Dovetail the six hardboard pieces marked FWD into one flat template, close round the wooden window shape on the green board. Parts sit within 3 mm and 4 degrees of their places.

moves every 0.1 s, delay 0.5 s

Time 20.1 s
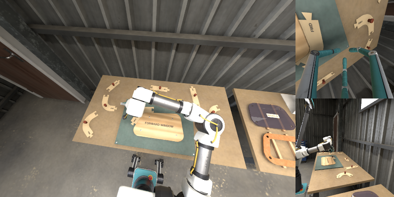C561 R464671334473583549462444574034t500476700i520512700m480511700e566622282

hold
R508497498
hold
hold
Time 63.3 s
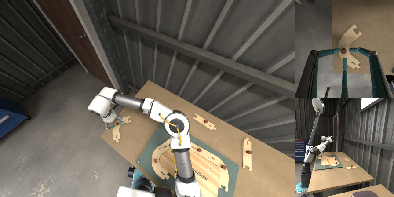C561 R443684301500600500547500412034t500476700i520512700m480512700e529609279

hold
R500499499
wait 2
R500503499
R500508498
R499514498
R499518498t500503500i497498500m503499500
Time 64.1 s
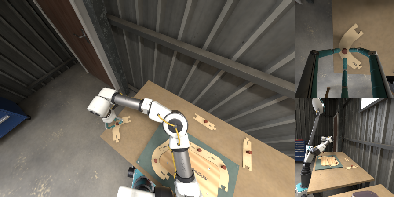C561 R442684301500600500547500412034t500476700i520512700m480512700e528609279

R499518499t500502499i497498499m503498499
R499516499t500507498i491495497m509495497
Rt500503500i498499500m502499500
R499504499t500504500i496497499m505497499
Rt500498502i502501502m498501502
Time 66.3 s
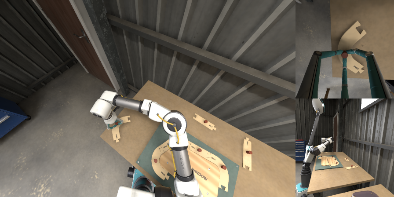C561 R442690301500600500547500412011t500487698i510505698m490506698e529612280

R531492484500462500500e534502504
R533496482500459500500e536506505
R534499482500458499500
R534499482500457499500
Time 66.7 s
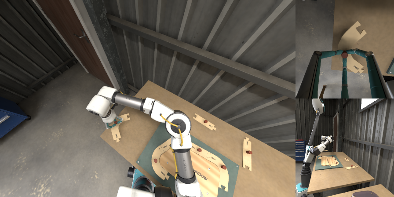C561 R444678299500600500556500417011t500487698i510505698m490506698e531607279

R534499482500457499500
R533499483500458499500
R531499484500461499500
R527499486500466499500
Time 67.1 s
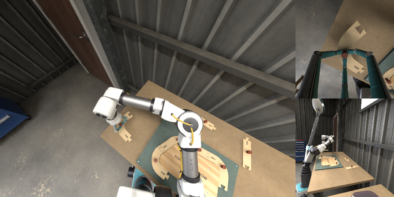C561 R454676295499600501586501448011t500487698i510505698m490506698e541606279

R520499488500474500500
R513500492500482499500
R506499495500490499500
R502499498499495499500
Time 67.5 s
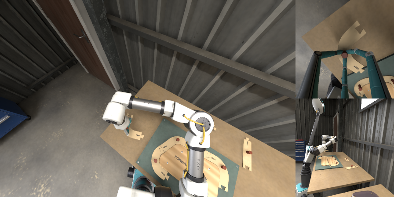C561 R466676289500600501600500495011t500487698i510505698m490506698e553609280

hold
hold
hold
Ri486494495
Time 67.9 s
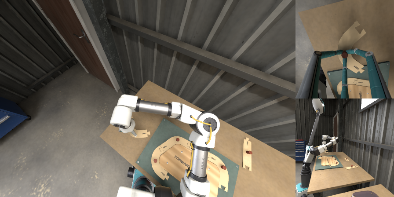C561 R472676285499600501597500524011t500487698i510505698m490506698e560612280

R499499499501500500500
hold
B497496497
B492488492
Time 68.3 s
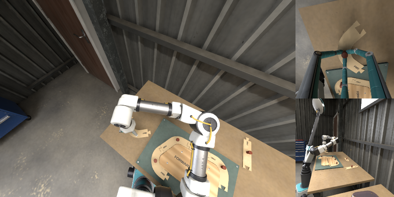C561 R473676285500600500596500527011t500487698i510505698m490506698e561613280

B486478487
B480470482
B474462477
B469456472
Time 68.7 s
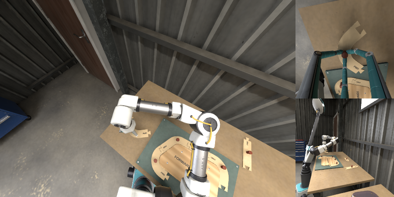C561 R473676285500600501596500527011t500488698i510506698m490506698e561613280

B465451468
B463448466
B460445464
B459443463
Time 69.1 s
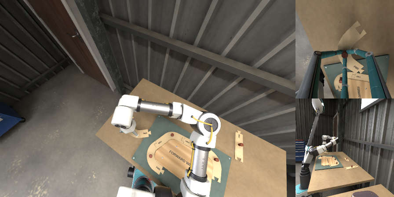C561 R475676284500600501596500527011t500488698i510506698m490506698e562612281

B459443462
B460444463
B462446465
R498499499 B464450468
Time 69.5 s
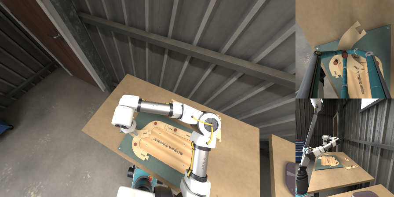C561 R474675285500600501596500527011t500488698i510506698m490506698e559613283

B468455471
Ri486493494m515493494 B473462475
B479469480
B484477485
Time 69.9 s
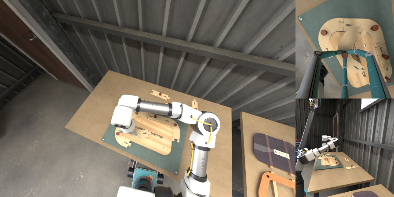C561 R473676285500600501596500527011t500488698i510506698m490506698e557613283

B490485490
hold
hold
hold
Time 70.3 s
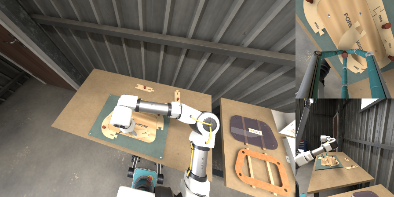C561 R471675285499600501596500527011t500488698i510506698m490506698e556613283

hold
hold
hold
hold
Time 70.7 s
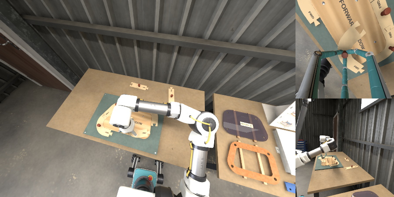C561 R471676286500600501596500527011t500488698i510506698m490507698e557613281

hold
hold
hold
R502499498500497500500
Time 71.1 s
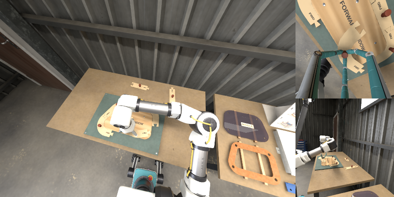C561 R473676285500600501596500527011t500488698i510506698m490507698e560613280

R505499496500492500500
R511499493500484500500
R516500491500476500500
R522500488500468499500
R527500486500463499500
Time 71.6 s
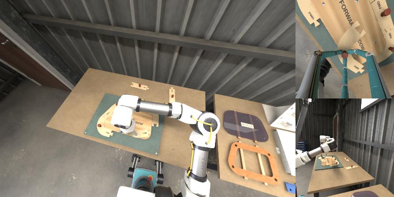C561 R473676285500600501596500527011t500488698i510506698m490507698e561613280

R529500485500459499500
R530500485501458499500e530517497
R529501485501458500500e530518496
R529501484500459499500e531515494
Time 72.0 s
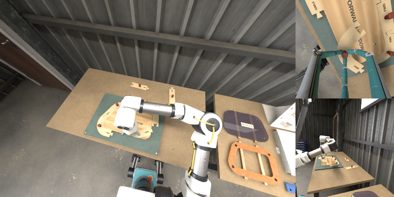C561 R477676283499600501589500545011t500488698i510506698m490507698e564614280

R529501484500459499500t500508498i485494494m515492494e532507489
R528502485500461499500e531504487
R526506486500465499500e529509489
R522512488500472499500e525516493
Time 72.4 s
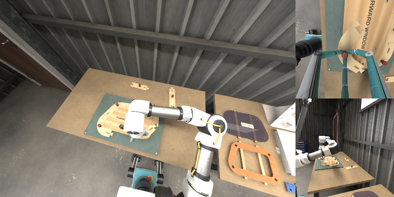C561 R487676278499600501560499580011t500488698i510506698m490507698e573620279

R517519491500481499500
R513522493500489499500
R508519494
R504514496
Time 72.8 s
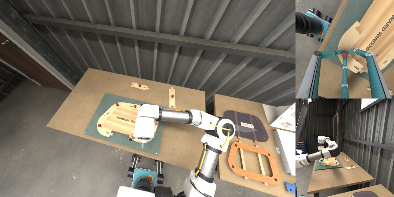C561 R497677274499600502518499598011t500488698i510506698m490506698e582622277

R501507498500500500500
R500503499
hold
hold
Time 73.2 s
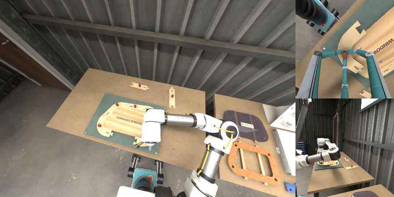C561 R502683270499600501495498600011t500488698i510506698m490506698e589627275

hold
R499499499502500500500
R499499498503501500500
R499501498
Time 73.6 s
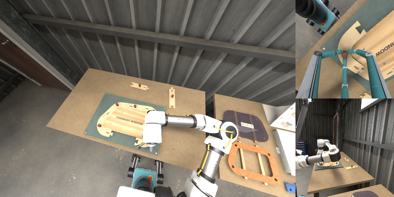C561 R503686270499600501495499600011t500488698i510506698m490506698e590630275

R499503499
R499506500
R499507500
R499507499
R498507498501501500500
